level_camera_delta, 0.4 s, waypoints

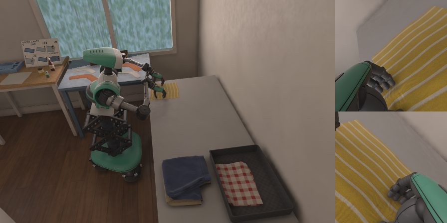R -141 1157 1686, 2 100 2, 98 -3 22, 47, tips 15 12 125, 21 74 126, 4 75 126, -13 74 122, -28 76 110. L -157 1158 1888, 3 100 0, -100 3 -3, 46, tips 15 -13 124, 21 -74 125, 4 -74 125, -12 -74 122, -28 -76 109. Base. Camera 1173, -4 62 78, 100 6 0

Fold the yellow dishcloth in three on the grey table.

R494503499500500501515t501492499i500508499m500507499r500508500l501508500 L494504500500500501516t500509500i500492500m500492500r500492500l500492500 B500500500
